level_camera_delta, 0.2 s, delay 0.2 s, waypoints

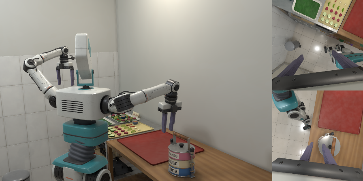R 162 475 1437, -9 98 16, 86 0 51, 40. L -560 283 2067, 0 100 0, 87 0 -49, 128. Base. Camera 1568, -1 17 99, 100 3 0

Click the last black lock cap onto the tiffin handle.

done
